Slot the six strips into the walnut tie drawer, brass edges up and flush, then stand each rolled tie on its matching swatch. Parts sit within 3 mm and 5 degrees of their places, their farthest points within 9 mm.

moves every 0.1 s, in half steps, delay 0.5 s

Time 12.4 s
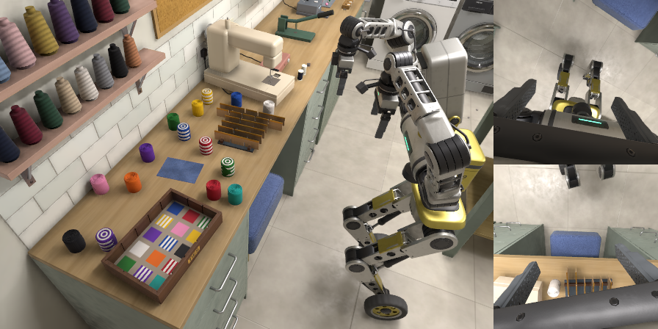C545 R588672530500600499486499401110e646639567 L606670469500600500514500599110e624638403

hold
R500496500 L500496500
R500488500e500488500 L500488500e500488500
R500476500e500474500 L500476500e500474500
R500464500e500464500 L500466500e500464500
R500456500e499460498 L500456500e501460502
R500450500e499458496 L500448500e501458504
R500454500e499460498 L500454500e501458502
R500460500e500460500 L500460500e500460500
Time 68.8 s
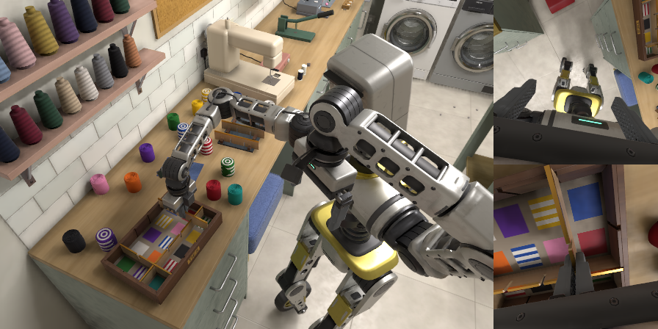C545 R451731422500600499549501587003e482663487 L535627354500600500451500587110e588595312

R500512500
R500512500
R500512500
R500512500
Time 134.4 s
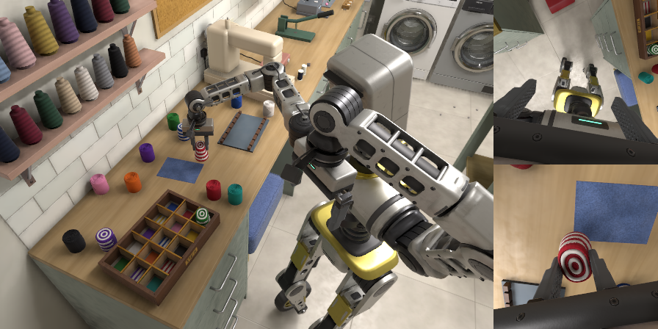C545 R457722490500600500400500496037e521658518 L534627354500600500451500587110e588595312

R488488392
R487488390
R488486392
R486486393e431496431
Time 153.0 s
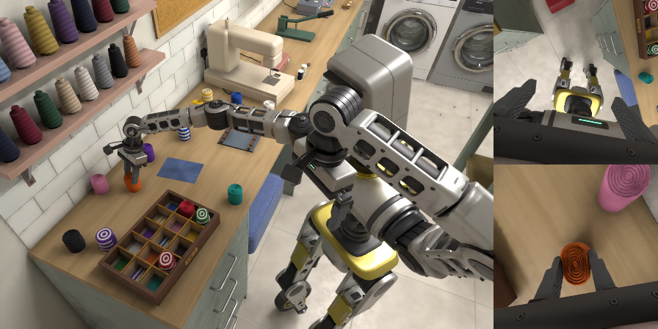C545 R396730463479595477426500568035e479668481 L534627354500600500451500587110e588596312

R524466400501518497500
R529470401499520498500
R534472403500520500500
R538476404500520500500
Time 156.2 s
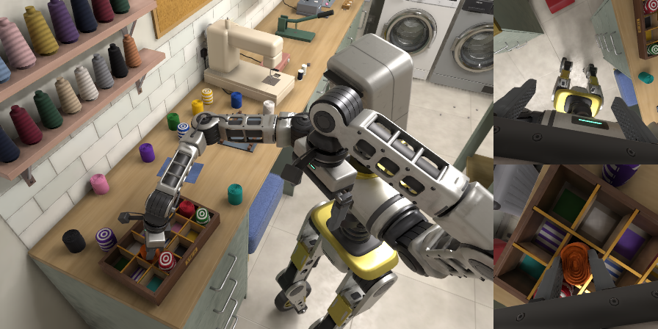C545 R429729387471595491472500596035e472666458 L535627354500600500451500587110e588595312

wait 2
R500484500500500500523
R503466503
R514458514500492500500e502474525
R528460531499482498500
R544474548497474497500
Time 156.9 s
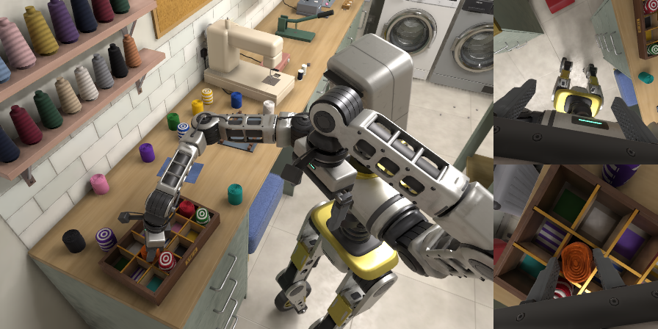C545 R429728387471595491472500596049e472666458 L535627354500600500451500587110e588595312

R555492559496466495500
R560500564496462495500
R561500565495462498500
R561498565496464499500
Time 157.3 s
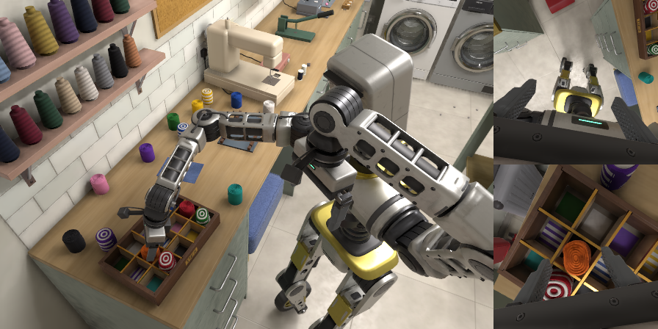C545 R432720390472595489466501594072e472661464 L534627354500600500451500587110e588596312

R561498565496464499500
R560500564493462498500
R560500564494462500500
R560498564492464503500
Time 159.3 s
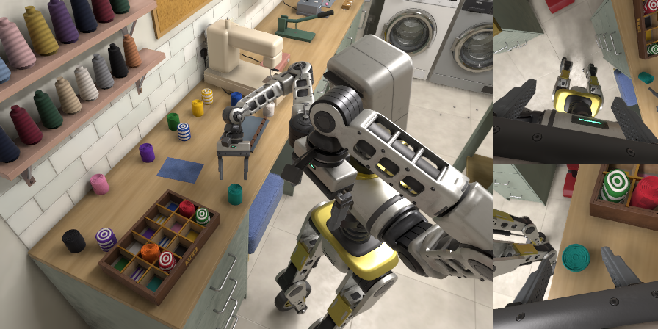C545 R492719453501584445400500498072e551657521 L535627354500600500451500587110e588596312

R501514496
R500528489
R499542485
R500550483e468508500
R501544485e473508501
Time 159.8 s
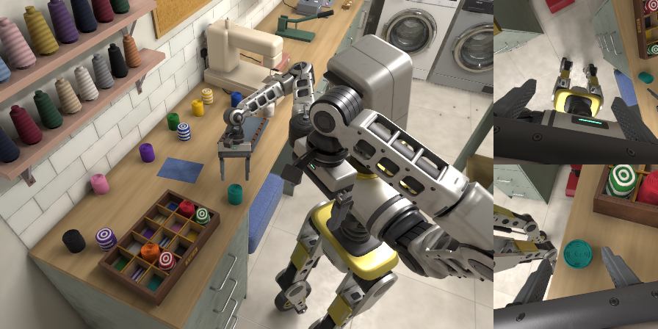C545 R493720453501584445400500498072e551657521 L535627354500600500451500587110e588596312

R500532489501500502500e478506499
R500516494
hold
R500500500
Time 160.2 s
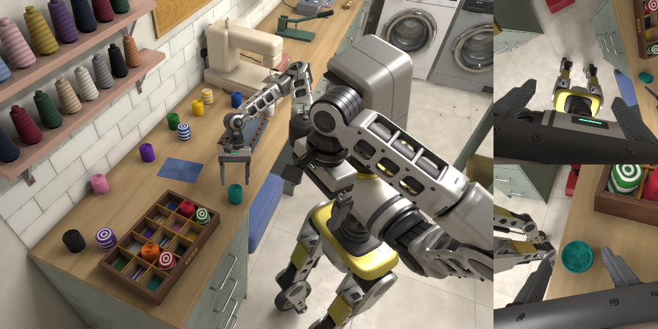C545 R493727451502584445400501498072e545658522 L535627354500600500451500587110e588596312

hold
R500500500500500500465
R500500500500498500500
R500500500500496500500
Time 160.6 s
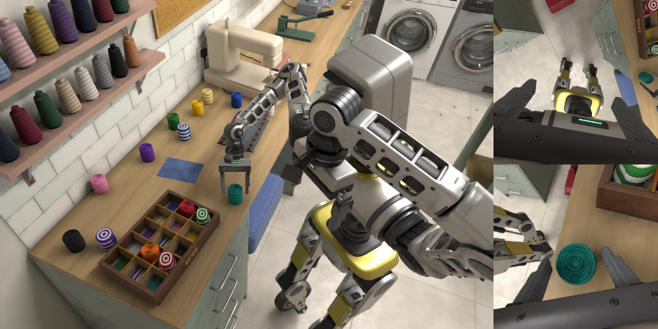C545 R493733449501584445400500498072e543658522 L534627354500600500451500587110e588596312

R500500500500496500497
hold
hold
R500484500
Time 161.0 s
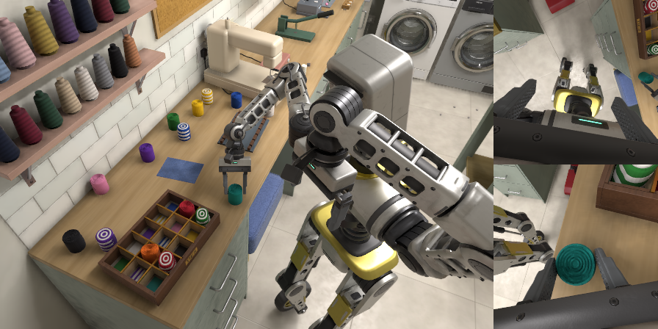C545 R493733449501584446400500497038e542658522 L535627354500600500451500587110e588596312

R497466499
R488448489502506499500
R475438477504510499500
R456436460504518499500
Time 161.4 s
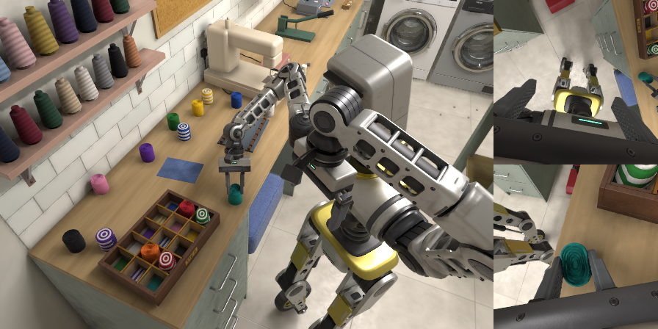C545 R493733449502584446400500496035e542658521 L534627354500600500451500587110e588596312

R440438445506524498500e428508495
R432442439506528498500e408512486
R431444437504530501500
R434448432504530501500
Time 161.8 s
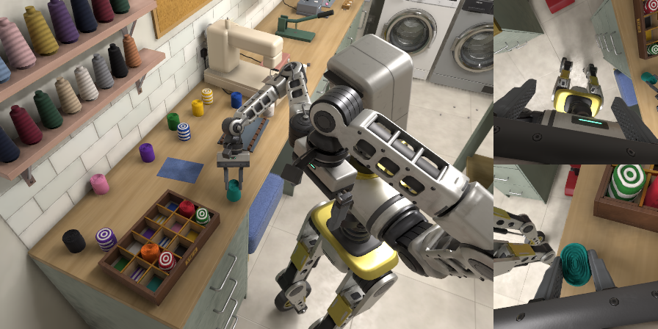C545 R490722446500585447400500500035e542657521 L535627354500600500451500587110e588596312

R434454426504530499500
R434464421502532499500
R437474416501534502500
R440482413501534502500
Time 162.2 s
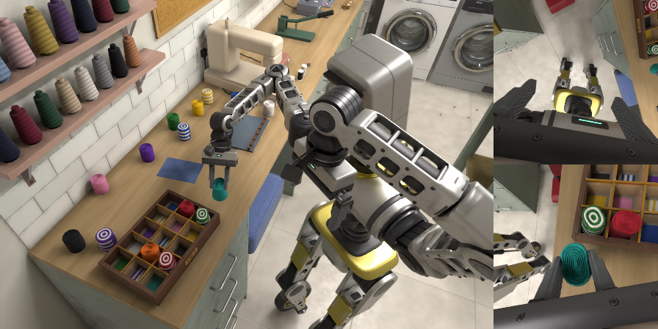C545 R474708432490587452402501522035e524659518 L534627354500600500451500587110e588595312

R443492410501534502500
R448502406499534503500e421490409
R452510405499532503500e429492406
R452514406498532505500
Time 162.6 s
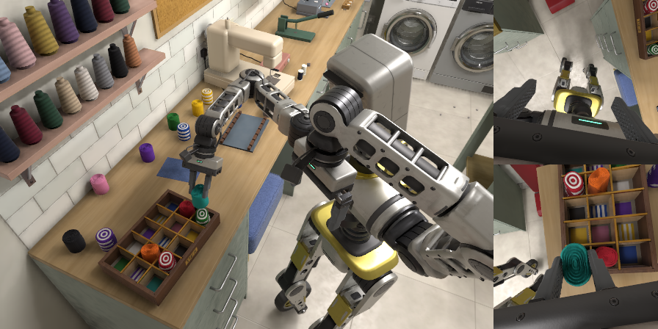C545 R460701414479588457410500544035e500658507 L534627354500600500451500587110e588595312

R454520406496532506500
R456522405496532506500
R457522409495530504500
R463522418495526504500
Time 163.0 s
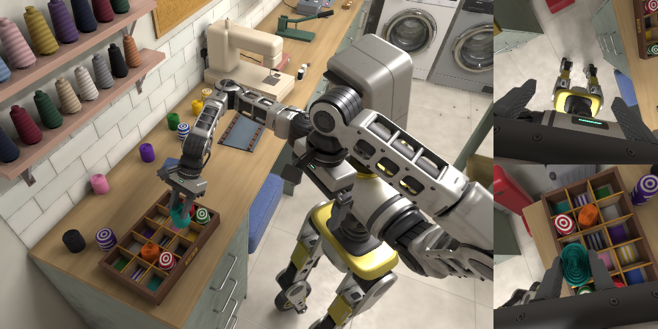C545 R450701396470588463422500562035e482657487 L534627354500600500451500587110e588595312

R468520433495522504500
R479522459497514503500
R489526481499506503500
R496518495
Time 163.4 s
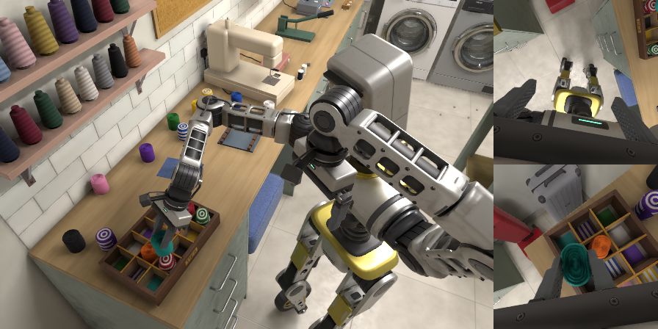C545 R440705376459586469438499579035e472659464 L534627354500600500451500587110e588595312

hold
hold
hold
hold
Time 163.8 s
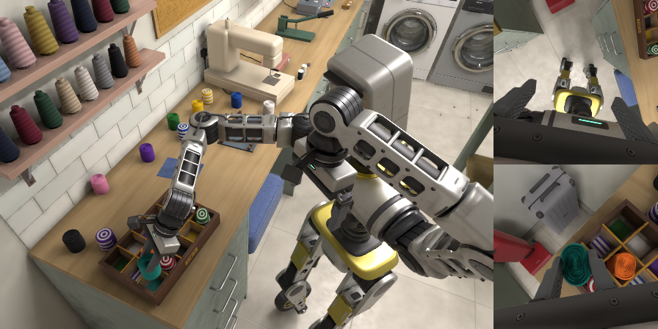C545 R435711365454584472448500585035e471662452 L534627354500600500451500587110e588595312

hold
R498514501
R498528501
R498540501e501512496
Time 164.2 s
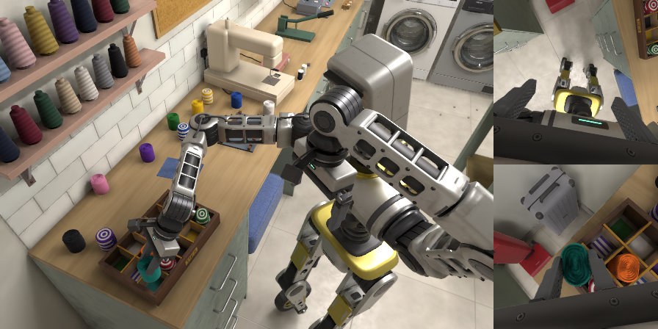C545 R435711365454584472448500585035e471662452 L535627354500600500451500587110e588595312

R498546501e501512496
R500548500
R502548499
R500538500
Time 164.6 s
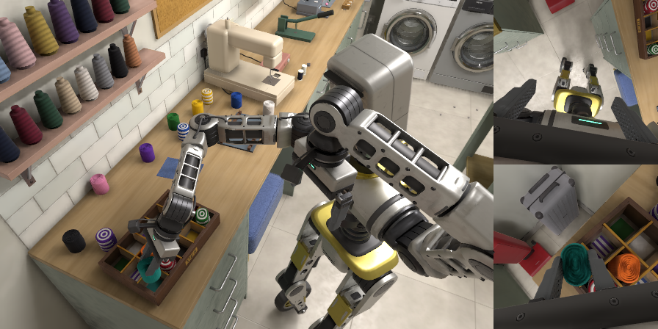C545 R435715365454584472448500585035e471664452 L534627354500600500451500587110e588595312

R500528500
R500514500
hold
R500500500
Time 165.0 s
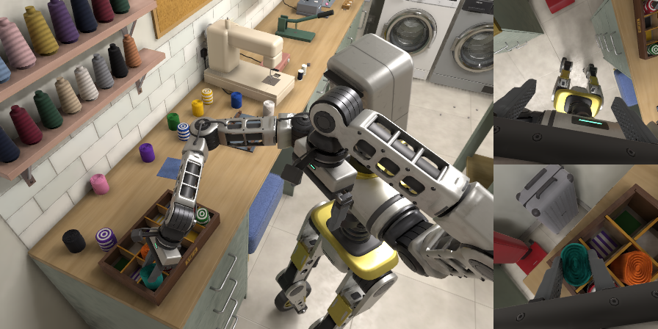C545 R435725365454584472448500585035e471667451 L534627354500600500451500587110e588595312

hold
R500500500500502500514
hold
R500500500500500500500
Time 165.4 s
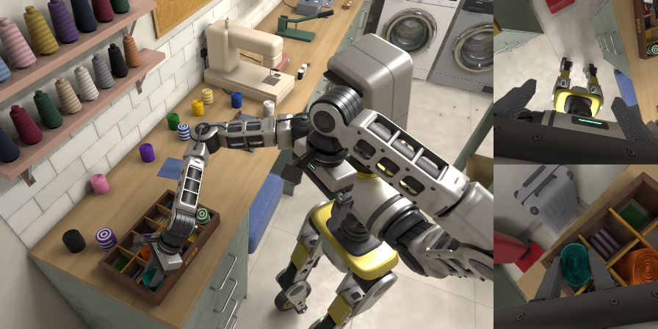C545 R435728365454584472448500585035e471669451 L534627354500600500451500587110e588595312

hold
hold
hold
R500484500500500500524
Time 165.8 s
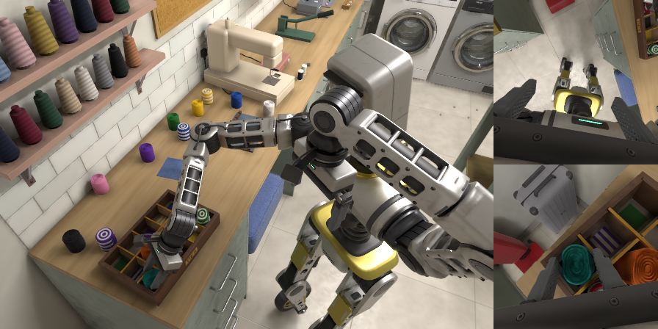C545 R435728365453584472448500586049e471669451 L535627354500600500451500587110e588595312

R499466504
R500456523499502498500
R501460546501506496500
R499474575501510496500
R498492598500512494500
R500500610499514492500
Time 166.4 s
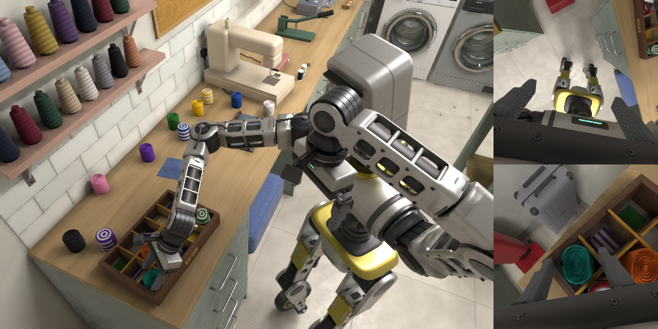C545 R435723366453584472448500586073e471668451 L535627354500600500451500587110e588595312

R500500610500514494500e529490587
R500500608502514493500e534488585
R500498608502514493500e539486580
R500500610502514493500
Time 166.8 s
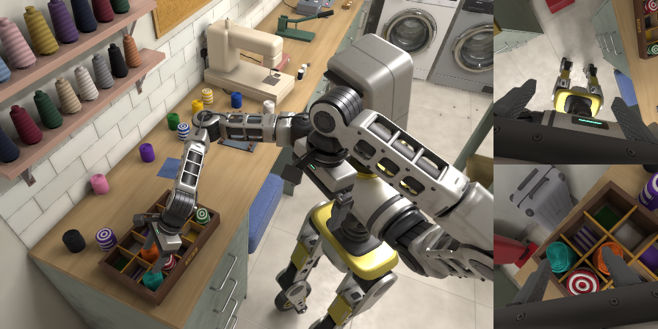C545 R435719384455586475455502589073e473665465 L534627354500600500451500587110e588595312

R500500610502514493500
R500500608500514494500
R502500608500514494500
R502500608502514493500
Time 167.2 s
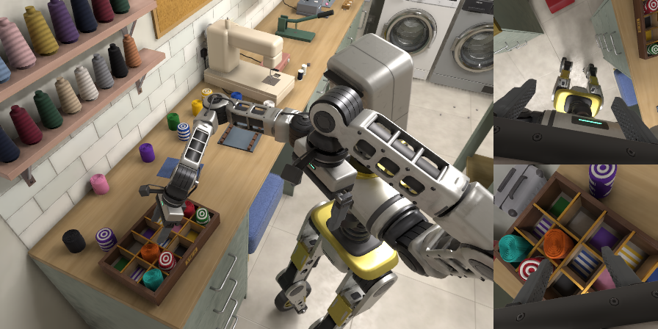C545 R435719408457588480465504594073e480662484 L534627354500600500451500587110e588595312

R500498608502514493500
R498498609502514495500
R500500608502514495500
R502500609502514495500
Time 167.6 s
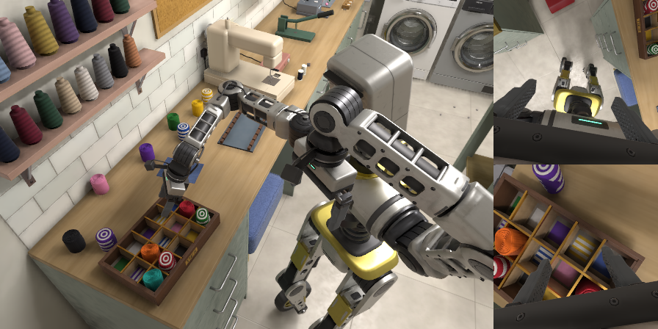C545 R435718432459590485475505597073e493661500 L534627354500600500451500587110e588596312

R500498610502514495500
R500498608501514496500
R500500608501514496500e544500523
R500500608502516495500
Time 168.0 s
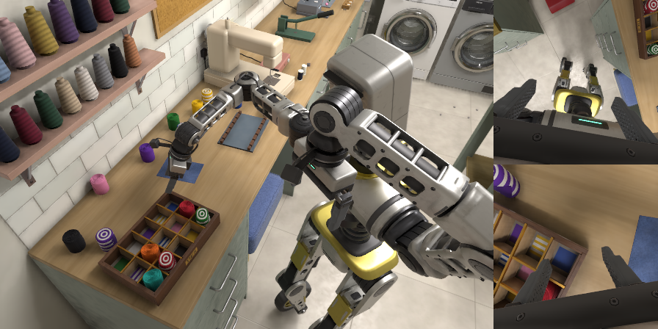C545 R435718453461592489485505599073e506659510 L535627354500600500451500587110e588596312

R500498608502516495500
R500498610503514497500
R500498610503514497500
R500498608503516497500
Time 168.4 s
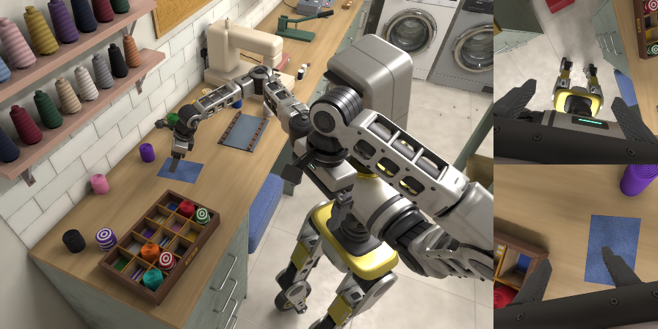C545 R436718480464593495497504600073e517658516 L535627354500600500451500587110e588596312

R500500608501516497500e510506505
R502500608501514497500
R501498606503514497500
R501498593503512497500
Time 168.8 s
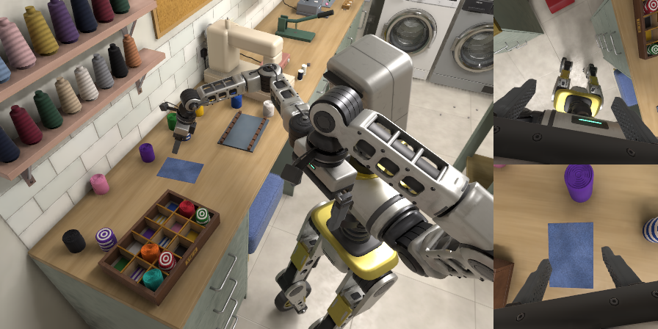C545 R436717504467594500508503600073e524657518 L535627354500600500451500587110e588596312

R499502577501510497500
R499512551502508499500
R501520527
R500514511
